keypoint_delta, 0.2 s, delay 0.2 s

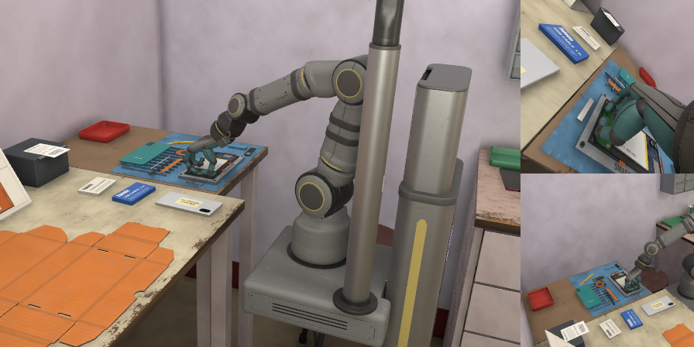R -134 568 1325, -5 100 -2, -91 -4 41, 5, tips 14 26 90, 15 52 92, 6 36 62. Base. Camera 581, 1 39 92, 100 -3 0

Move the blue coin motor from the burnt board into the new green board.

R498499501496499501505499498t500501500i500499500m500501500 B500500500
